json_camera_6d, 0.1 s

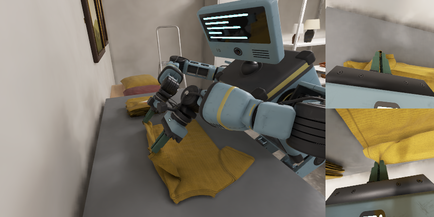R -84 58 916, -57 80 20, 21 38 -90, 3. L -24 132 613, -61 77 17, -21 -37 91, 5. Base. Camera 483, -6 -91 -41
{"right": {"position": [-0.084, 0.058, 0.916], "rotation": [0.797, 0.467, 0.383, 0.213, 0.376, -0.902], "gripper": 0.003}, "left": {"position": [-0.024, 0.132, 0.613], "rotation": [-0.766, -0.517, -0.381, -0.205, -0.365, 0.908], "gripper": 0.005}, "base": [0.000, 0.000, 0.000]}

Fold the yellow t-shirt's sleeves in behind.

{"right": {"position": [-0.096, 0.058, 0.914], "rotation": [0.825, 0.425, 0.372, 0.212, 0.377, -0.902], "gripper": 0.000}, "left": {"position": [-0.043, 0.132, 0.610], "rotation": [-0.805, -0.502, -0.315, -0.123, -0.379, 0.917], "gripper": 0.006}, "base": [0.000, 0.000, 0.000]}
